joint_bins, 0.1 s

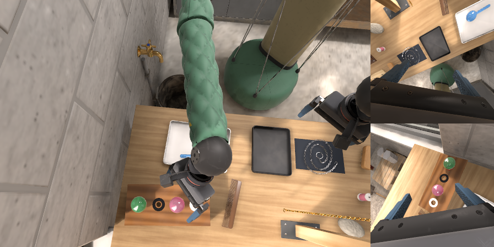R joints 74 -6 -73 48 40 -68 67, 1055 237 247, 56 6 -83, -15 -97 -17, 110. L joints 64 67 -62 120 83 -98 50, 653 375 319, 0 0 -100, 0 -100 0, 110. Torso joints 750. Camera 1041 248 912, -22 -22 -95, -72 70 0

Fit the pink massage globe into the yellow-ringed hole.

done
